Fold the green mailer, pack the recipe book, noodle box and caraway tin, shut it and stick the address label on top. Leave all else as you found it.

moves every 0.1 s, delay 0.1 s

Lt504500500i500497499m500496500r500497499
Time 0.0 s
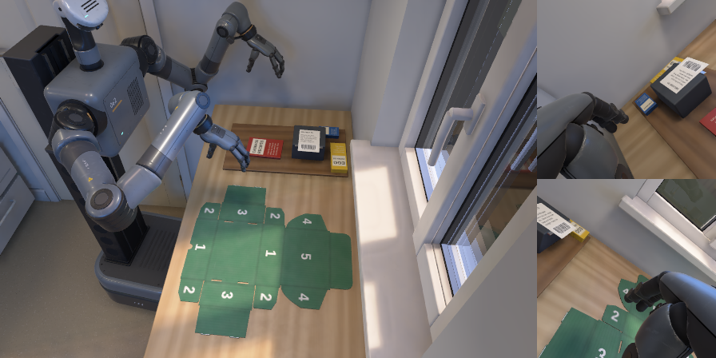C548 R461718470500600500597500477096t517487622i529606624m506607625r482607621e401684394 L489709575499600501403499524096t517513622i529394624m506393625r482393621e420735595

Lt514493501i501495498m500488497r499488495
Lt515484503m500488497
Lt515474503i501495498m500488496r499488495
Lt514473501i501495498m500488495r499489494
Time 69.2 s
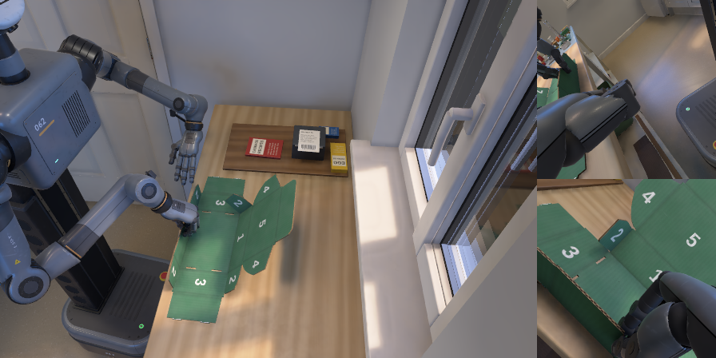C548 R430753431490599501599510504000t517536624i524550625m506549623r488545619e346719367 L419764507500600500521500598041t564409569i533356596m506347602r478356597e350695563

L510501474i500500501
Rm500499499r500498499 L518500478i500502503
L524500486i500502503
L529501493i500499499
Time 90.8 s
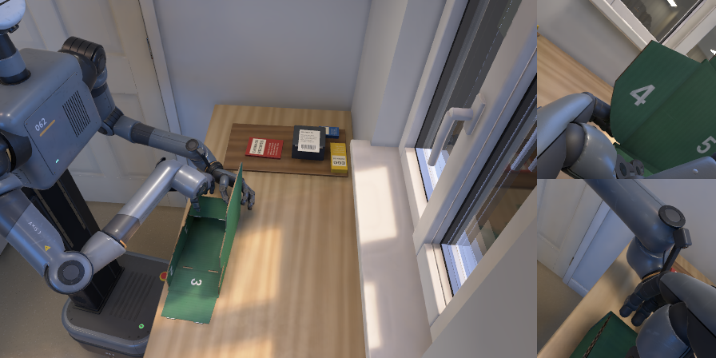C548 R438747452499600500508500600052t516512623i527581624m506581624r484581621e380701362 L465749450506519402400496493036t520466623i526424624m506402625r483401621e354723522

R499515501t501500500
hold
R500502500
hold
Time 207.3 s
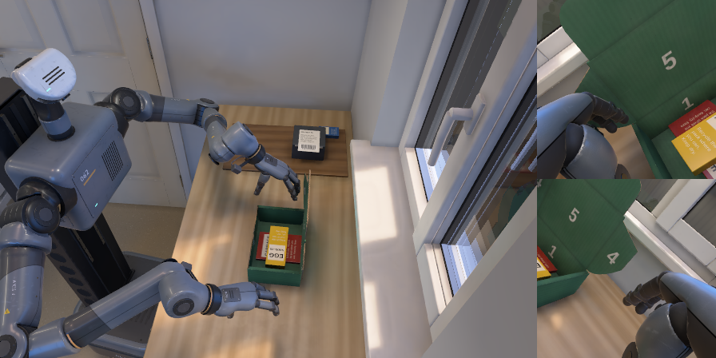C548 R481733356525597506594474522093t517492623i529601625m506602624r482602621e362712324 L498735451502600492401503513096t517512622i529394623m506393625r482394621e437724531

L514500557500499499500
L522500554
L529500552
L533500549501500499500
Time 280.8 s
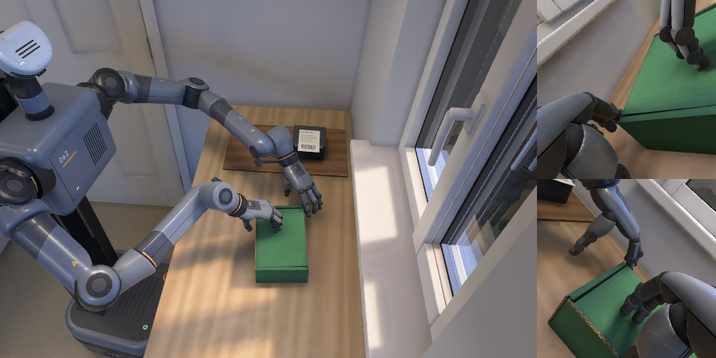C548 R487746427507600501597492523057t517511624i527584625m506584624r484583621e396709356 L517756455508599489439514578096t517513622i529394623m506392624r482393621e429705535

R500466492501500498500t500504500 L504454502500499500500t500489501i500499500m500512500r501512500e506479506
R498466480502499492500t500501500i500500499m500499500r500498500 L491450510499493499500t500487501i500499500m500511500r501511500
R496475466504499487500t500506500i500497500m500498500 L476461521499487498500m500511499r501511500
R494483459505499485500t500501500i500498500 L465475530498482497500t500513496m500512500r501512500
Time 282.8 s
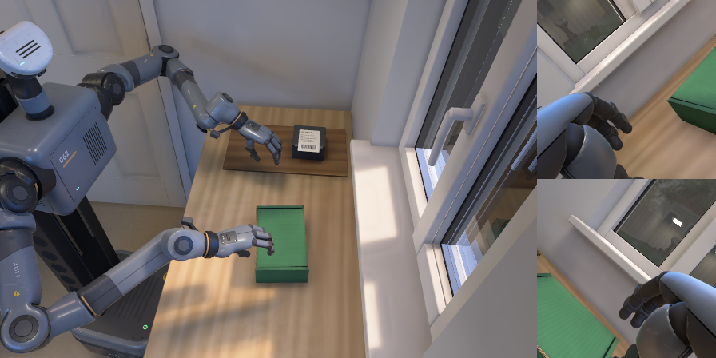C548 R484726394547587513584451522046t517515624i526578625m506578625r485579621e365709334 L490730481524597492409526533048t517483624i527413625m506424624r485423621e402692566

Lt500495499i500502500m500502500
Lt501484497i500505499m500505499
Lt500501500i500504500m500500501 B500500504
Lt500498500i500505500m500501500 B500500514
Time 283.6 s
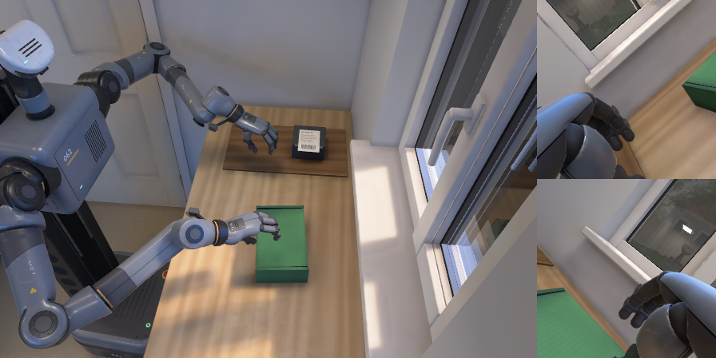C548 R489726408546587518582451530046t517515624i526578625m506578625r485579621e374709336 L487730495525597494406526524040t517481623i526424625m506424624r485423621e394692571

R500499501 L499500501 B500500569
R500499501 L499500501 B500500573
B500500574
B500500573
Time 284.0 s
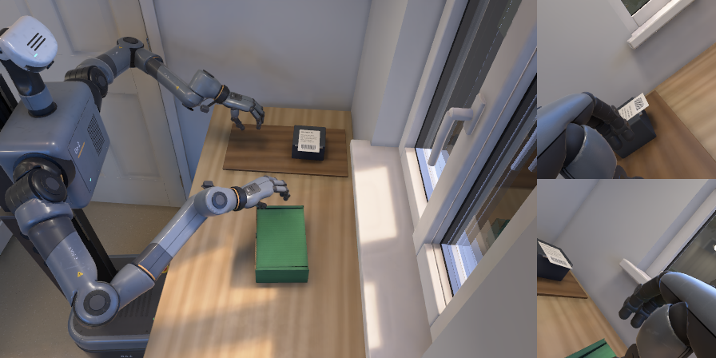C548 R495726441541587527573451547046t517515624i526578625m506578625r485579621e397709346 L475730526526597499403526504042t517482623i526424625m506424624r485423621e369692580

B500500570
B500500564
B500500556
R500500499 B500500544
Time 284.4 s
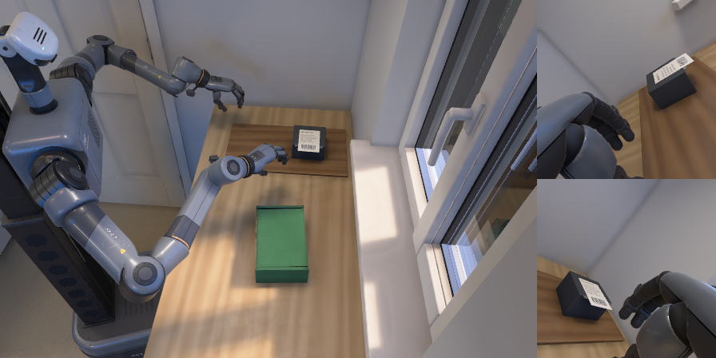C548 R494726474535587535562451561046t517515624i526578625m506578625r485579621e419709362 L457730553525597504405526484042t517482623i526424625m506424624r485423621e341692584

B500500532
L501500498 B500500518
R501500498
R501500497 L501499498
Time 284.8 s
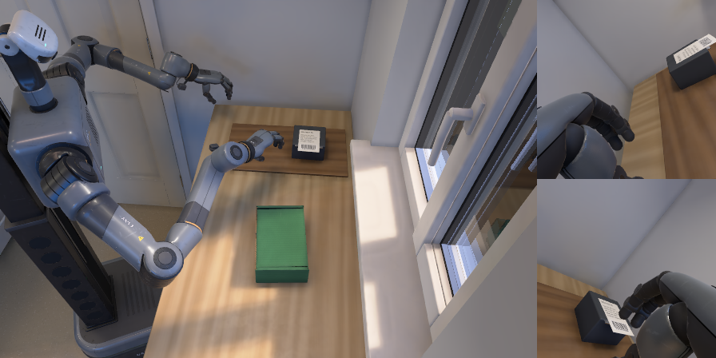C548 R492726488532587538557451566046t517515624i526578625m506578625r485579621e428709371 L448730563525597507406526476042t517482623i526424625m506424624r485423621e327692583

hold
hold
hold
R507497512499512501500t500501500i500499500m500499500r500499500
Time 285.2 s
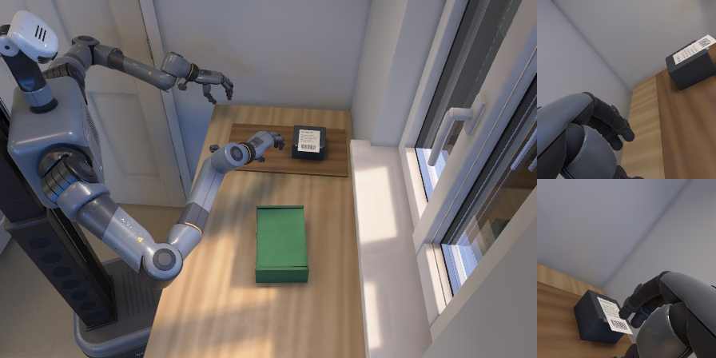C548 R492726487532587538557451566046t517515624i526578625m506578625r485579621e428709370 L449730562525597507406526476042t517482623i526424625m506424624r485423621e328692583

R515495524499524502500t500502500r500497500
R518495529499528502500t500508499i500496499m500498499
R518496530499529501500t500502500i500499500m500499500
R518498529499529501500t500506499i500496500m500498500e512504565
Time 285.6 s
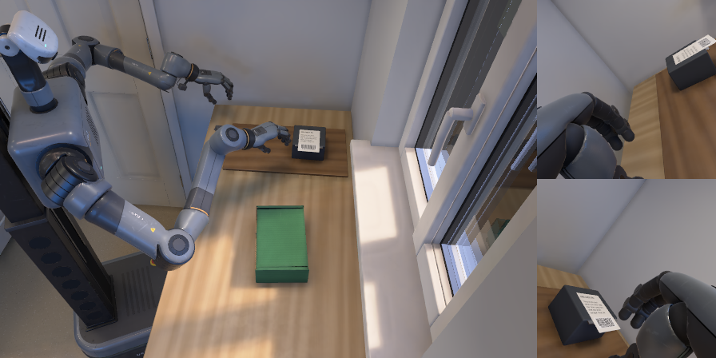C548 R499725495539589525577454544040t517520623i526575624m506577624r485576621e431717386 L449730562525597507406526476042t517482623i526424625m506424624r485423621e328692583

R517501529499529501500t500498500i500501500e510496567
R517504529498529501500m500499500e506490569
R517505528498527501500
R513504523499521501500
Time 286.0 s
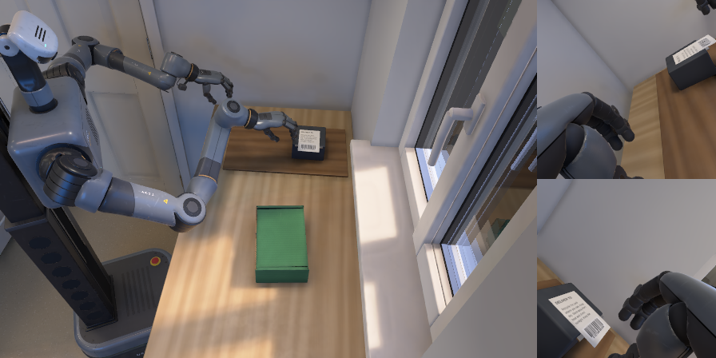C548 R507726507543590505590457508040t517519623i526576624m506575624r485576621e436717415 L449730562525597507406526476042t517482623i526424625m506424624r485423621e328692583

R508502515500514500500
R503500506500507500500
hold
R500500499
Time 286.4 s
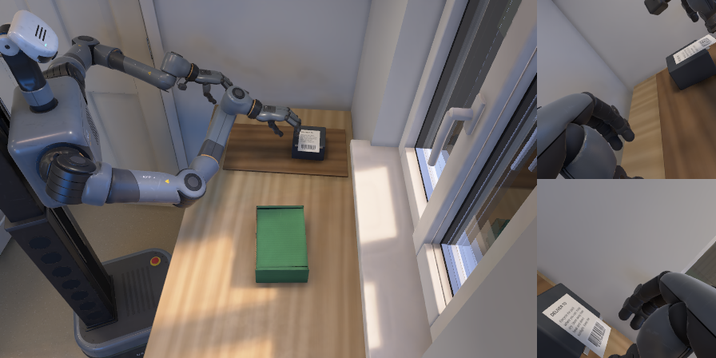C548 R510727512542591497591458492041t517519623i526576624m506575624r485576621e435712432 L449730562525597507406526476042t517482623i526424625m506424624r485423621e328692583

hold
R500501500500500498500
R495507500499500489500
R490513499498500479500
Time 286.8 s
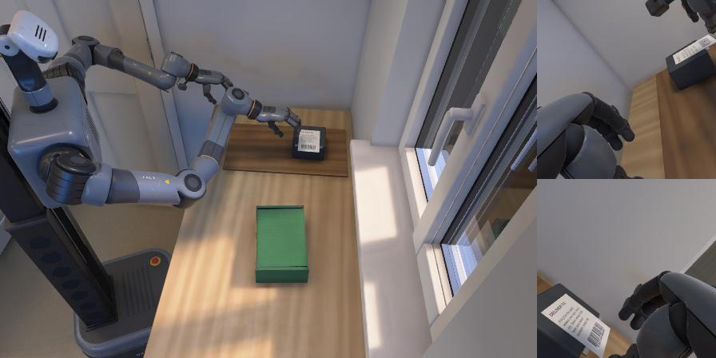C548 R510727512545589496589455492041t517519623i526576624m506575624r485576621e435712432 L449730562525597507406526476042t517482623i526424625m506424624r485423621e328692583

R488517499498500475500
R488519500499500474500t500499500
R492522500499499476500
R498526499498499479500
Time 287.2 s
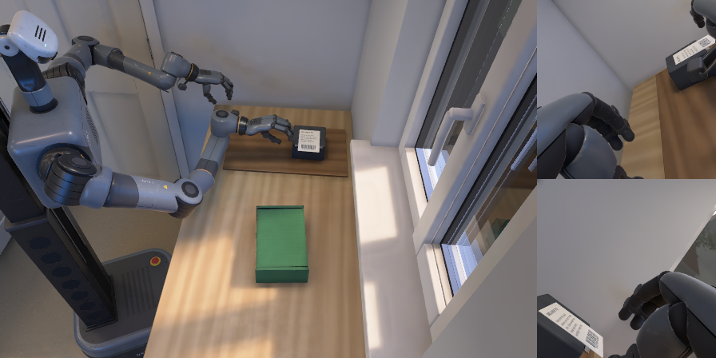C548 R507734512574567494567426494041t517518623i526576624m506575624r485576621e432718429 L449730562525597507406526476042t517482623i526424625m506424624r485423621e328692583

R508526499499499487500
R515524499
R518514498500500500500
R517505498
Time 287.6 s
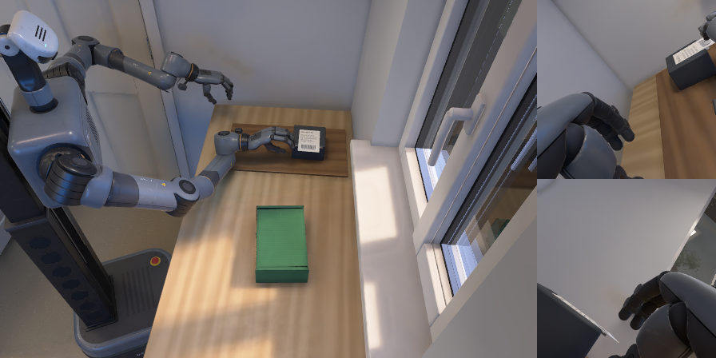C548 R511745511584554493554416495041t517518623i526576624m506575624r485576621e429720432 L449730562525597507406526476042t517482623i526424625m506424624r485423621e328692583

R516501499
R516501499
R517501499
R516500499
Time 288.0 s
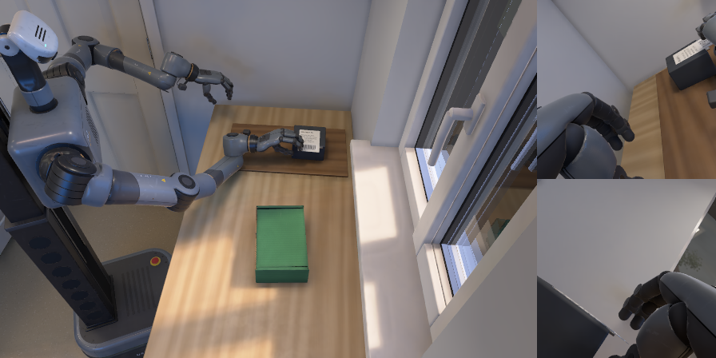C548 R519745510584554493554416495041t517518623i526576624m506575624r485576621e429719435 L449730562525597507406526476042t517482623i526424625m506424624r485423621e328692583

R512500499
R507500499
R504500499
hold
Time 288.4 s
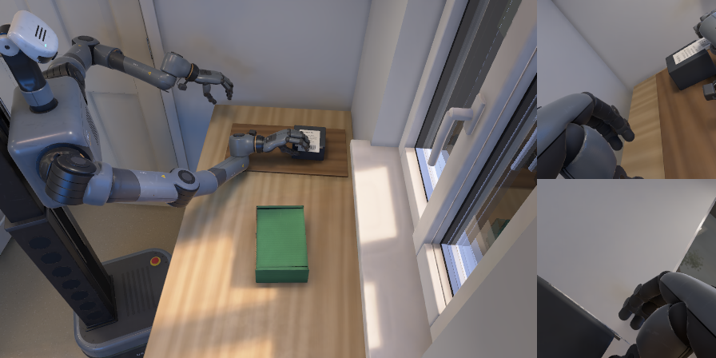C548 R523745510584554493554416495041t517518623i526576624m506575624r485576621e429717438 L449730562525597507406526476042t517482623i526424625m506424624r485423621e328692583

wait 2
Rt500505500i500496500m500496500r500495500
hold
Ri500496500m500495500r500495500
Rt500503500i500496500m500495500r500495500
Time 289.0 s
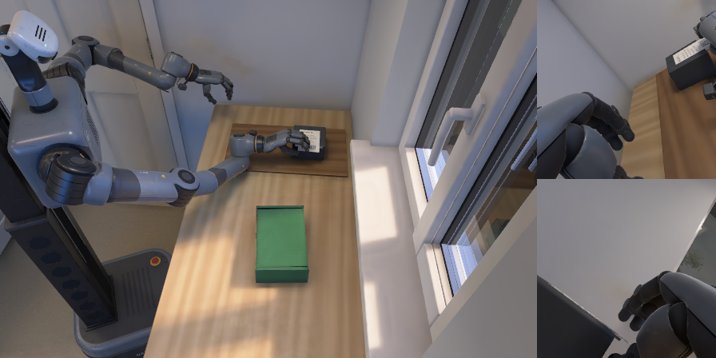C548 R524745510584554493554416495035t517521623i526573624m506573624r485572621e429717438 L449730562525597507406526476042t517482623i526424625m506424624r485423621e328692583

Rt500503500i500496500m500496500r500495500
Rt500503500i500496500m500496500r500495500
Rt500503500i500496500m500496500r500495500
Rt500503500i500496500m500496500r500495500
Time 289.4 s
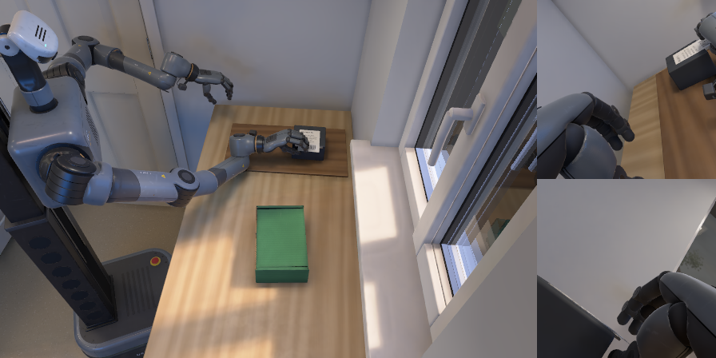C548 R524745510584554493554416495027t517524623i526569624m506568624r486567621e429717438 L449730562525597507406526476042t517482623i526424625m506424624r485423621e328692583

Rt500504500i500496500m500496500r500495500
Rt500504500i500496500m500495500r500495500
Rt500504500i500496500r500495500
Rt500504500i500496500m500495500r500495500
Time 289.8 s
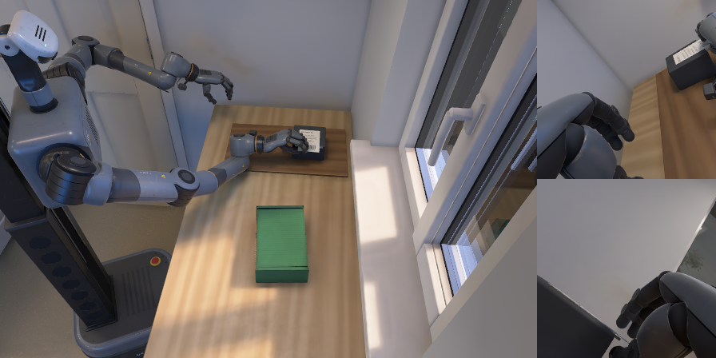C548 R524745510584554493554416495018t517528623i525564624m506562624r486561621e429717438 L449730562525597507406526476042t517482623i526424625m506424624r485423621e328692583

Rt500504500i500496500m500495500r500495500
Rt500504500i500496500m500495500r500494500
Rt500504500i500496500m500495500
Rt500504500i500496500m500495500
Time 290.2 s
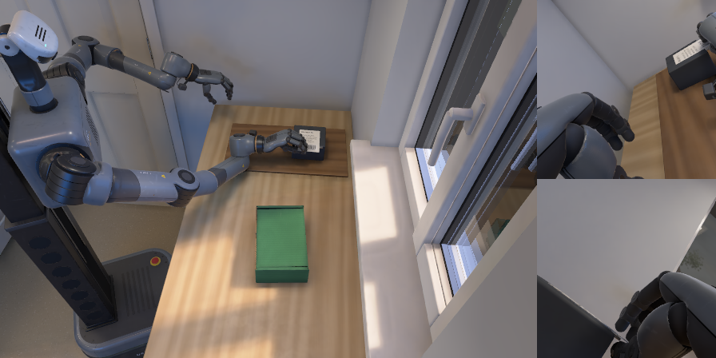C548 R524745510584554493554416495008t517533623i525559624m506556624r487554621e429717438 L449730562525597507406526476042t517482623i526424625m506424624r485423621e328692583

Rt500504500i500496500m500500499
Rt500504500i500496500m500501499
Rt500504500i500495500
Rt500504500i500501500
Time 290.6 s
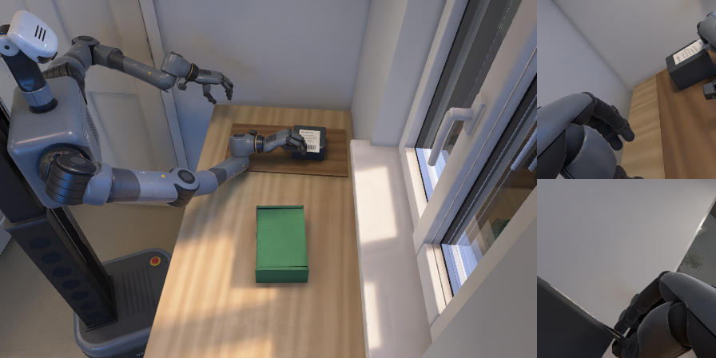C548 R524745510584554493554416495001t517537623i524555625m506555624r487552621e429717438 L449730562525597507406526476042t517482623i526424625m506424624r485423621e328692583

Rt500502499i500498499r500498500
Rt501507497i500494497m500498499
Rt501512495i499490496m500496498
Rt501514495i499490496
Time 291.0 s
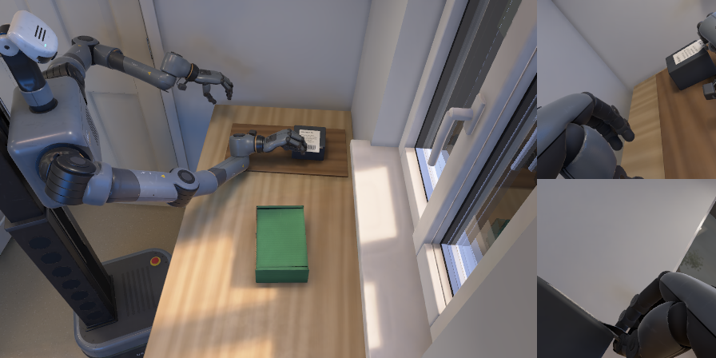C548 R524745510584554493554416495000t517540623i524555625m506556624r487550621e429717438 L449730562525597507406526476042t517482623i526424625m506424624r485423621e328692583

hold
Rt501511496i499490496
Ri499489496m500496499
hold
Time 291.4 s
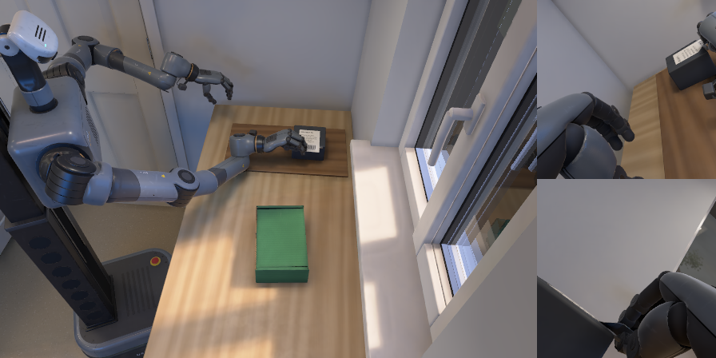C548 R524745510584554493554416495000t517543622i524555625m506555624r487550621e429717438 L449730562525597507406526476042t517482623i526424625m506424624r485423621e328692583

hold
R499490500t502510496e506495494
R499480500e510493490
R499474499
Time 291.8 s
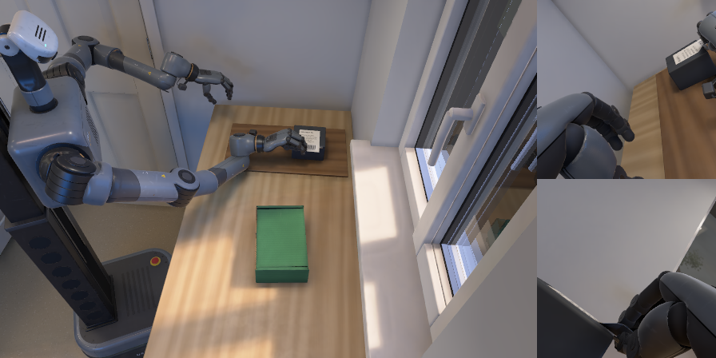C548 R524744510584554493554416495000t517542622i524554625m506555624r487550621e430716437 L449730562525597507406526476042t517482623i526424625m506424624r485423621e328692583

R500475498
R500475498
R500475498t502511496i499492497m500496498
R500475497
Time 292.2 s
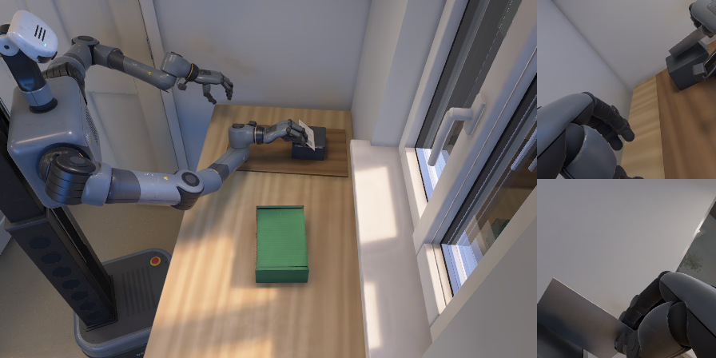C548 R523733509584555493554416495000t517542622i524553624m506555624r487550621e434713432 L449730562525597507406526476042t517482623i526424625m506424624r485423621e328692583

R500475497
R500476496
R500477497
R500483498
